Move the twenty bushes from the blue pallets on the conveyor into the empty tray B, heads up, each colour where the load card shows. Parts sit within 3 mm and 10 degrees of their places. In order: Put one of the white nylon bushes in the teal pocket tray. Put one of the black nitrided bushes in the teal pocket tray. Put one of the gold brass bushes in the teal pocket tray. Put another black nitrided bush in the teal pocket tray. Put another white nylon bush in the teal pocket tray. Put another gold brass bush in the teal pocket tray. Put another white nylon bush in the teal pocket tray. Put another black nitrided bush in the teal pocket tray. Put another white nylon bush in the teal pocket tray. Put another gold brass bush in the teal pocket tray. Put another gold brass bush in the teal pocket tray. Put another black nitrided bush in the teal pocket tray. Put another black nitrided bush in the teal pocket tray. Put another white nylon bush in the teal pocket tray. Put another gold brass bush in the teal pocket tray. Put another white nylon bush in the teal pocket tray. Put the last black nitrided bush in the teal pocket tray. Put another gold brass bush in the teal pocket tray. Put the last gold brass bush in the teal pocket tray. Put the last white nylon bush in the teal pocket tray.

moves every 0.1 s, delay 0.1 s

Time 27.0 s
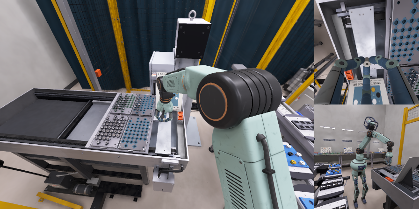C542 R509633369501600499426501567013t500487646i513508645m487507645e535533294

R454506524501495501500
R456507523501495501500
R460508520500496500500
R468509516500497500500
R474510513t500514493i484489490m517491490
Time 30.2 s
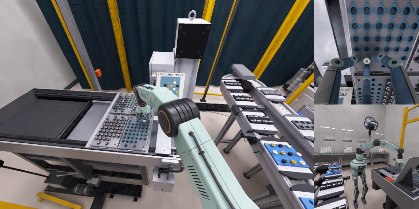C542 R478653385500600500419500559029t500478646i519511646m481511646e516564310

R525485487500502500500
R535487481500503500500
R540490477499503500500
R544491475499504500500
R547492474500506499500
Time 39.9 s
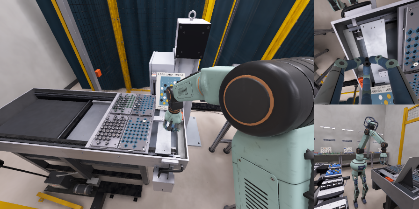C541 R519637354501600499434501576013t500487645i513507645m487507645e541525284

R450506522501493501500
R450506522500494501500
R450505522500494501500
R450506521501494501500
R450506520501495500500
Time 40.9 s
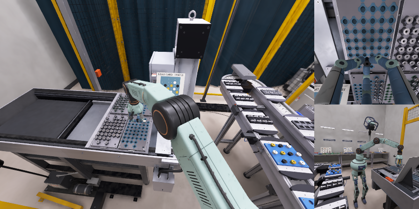C541 R467643377501600499420501560013t500487645i513507645m487507645e512558305

R478510509
R487511505501499500500
R493508503
hold
R500501500500500501500
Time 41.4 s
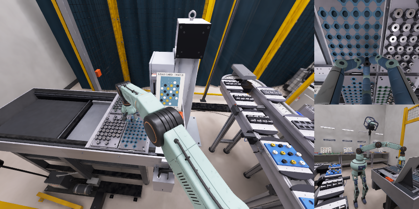C542 R458648380501600500419501559013t500487645i513507645m487507645e505573308

hold
hold
R501506500
R501512499
R501513499
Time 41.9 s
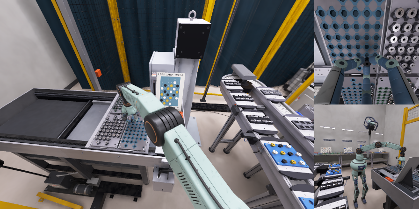C541 R458650380500600500419500559013t500487645i513507645m487507645e505572308

R500511500
R500509500
R500507500
hold
R500501500
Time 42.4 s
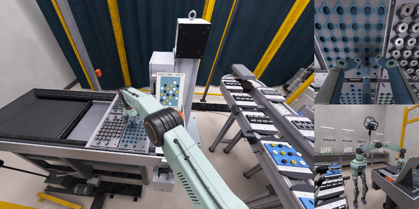C542 R458655380500600500419500559013t500487645i513507645m487507645e505574309

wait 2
R500502500t500508497i490494495m510494495
R500504500t500501500i499500500m501500500
R500504500t500498500i502501500m498501500
R500501500t500496499i503502499m497502499
R500497500t500493500i505503500m495503500
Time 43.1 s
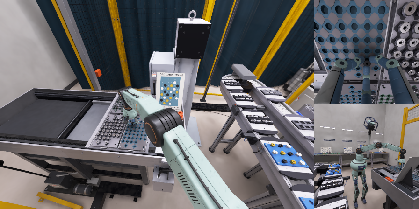C542 R458656380500600500419500559016t500486646i514508646m485508646e505575309

R500492500t500493501i505503501m495504501
R501486500m497502501
R504482499
R515483498500501500500
R528486497500502500500
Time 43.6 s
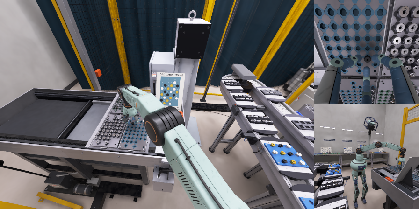C542 R459651380500600500419500559029t500478647i520511646m480511646e505571308

R539488495500502500500
R547490493499503500500
R552491491499504499500
R554492490500504499500
R554493488500505500500
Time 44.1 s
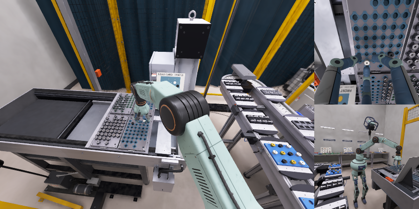C542 R483644376500600500423500563029t500478647i520512646m480511646e522548303

R554494487499506500500
R554494486499505499500
R553494485500505499500
R553494484500506499500
R552494482499507499500
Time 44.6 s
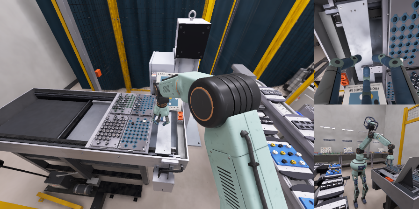C542 R510641369500600500429499570029t500478647i520512646m480511646e534536297

R551494481499507500500
R552495480499507500500
R551495479500507499500
R550495478500507499500
R549495476499508499500
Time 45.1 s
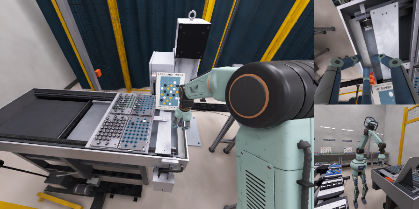C542 R538638358499600500438499579029t500477647i520512646m480511646e547526287

R549495475499508499500
R548495474500508499500
R548495472500508499500
R547495471499508499500
R546495470499508500500
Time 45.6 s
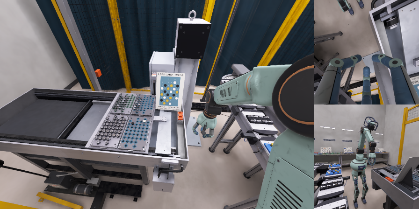C541 R565636344500600501451499587029t500477647i520512646m480511646e556519276

R546496469499508500500
R544496468499508499500
R544496466499508499500
R543497465500508499500
R542497465500507499500
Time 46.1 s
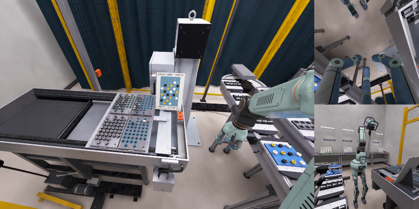C542 R590633326499600500465499594029t500477647i520512646m480511646e562515265

R542497463499507499500
R540498462499507499500
R539498461499507499500
R539498459499507499500
R538499459499507499500
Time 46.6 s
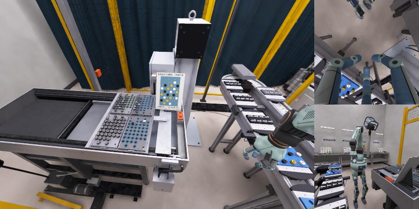C542 R612632305499600501478499598029t500477647i520512646m480511646e566513258

R536500459499506499500
R535501458499506499500
R534501456499506500500
R534502455499505500500
R533503455499505499500
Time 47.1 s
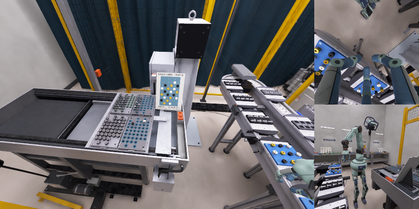C542 R633632279499600501491499600029t500477647i520512646m480511646e574513252

R532504456499504499500
R529505457499504499500
R526507460499503499500
R521508467499503499500
R517509474
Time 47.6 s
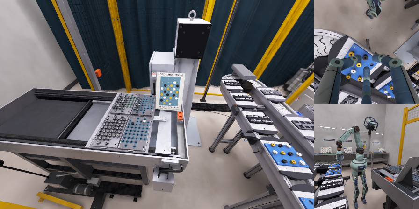C541 R648635256500600501498499600029t500477647i520512646m480511646e584515248

R511510483499501500500
R506510490
hold
hold
R500500500
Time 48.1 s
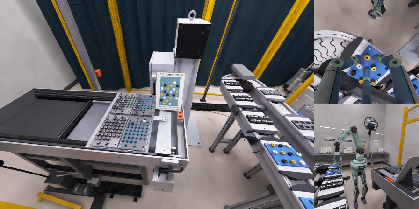C541 R652639249500600500500500600029t500477647i520512646m480511646e589517247

hold
R500502500
R500509501
R500515501
R500515501
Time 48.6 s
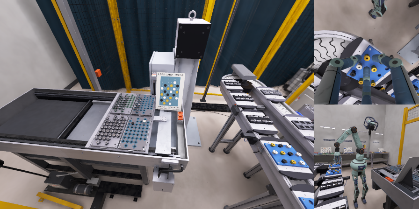C541 R652641249500600500500500600029t500477647i520512646m480511646e591518247

R500511500
R500505500
hold
hold
Rt500505500i496498500m503498501
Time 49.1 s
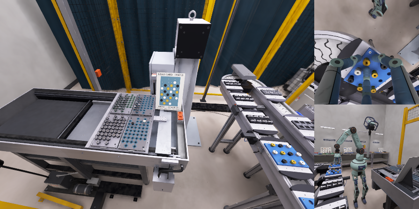C541 R652645249500600500500500600029t500477647i520512646m480511646e593519247

hold
Rt500506500i496497500m504498500
Rt500504500i496497500m505497500
Rt500503499i497498499m504498499
Rt500511495i487493493m514492493
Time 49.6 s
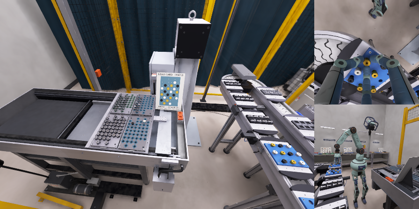C541 R652645249500600500500500600018t500484647i515508647m485509647e593519247

R500498500t500515492i482490489m518490489
R500495500t500513493i484491490
R500489500t500512494i485491491
R500483500t500513493i484490490
R497481505i483489490m518490489
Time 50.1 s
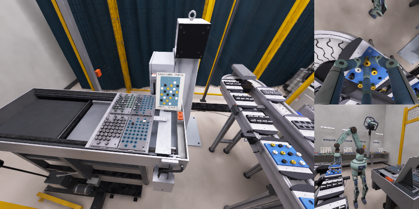C541 R652642249500600500500500600013t500487646i513508645m487507646e591518247

R491481516500499500500
R484484527500498500500
R478488536500497500500
R474492541500496500500
R471494545500496501500
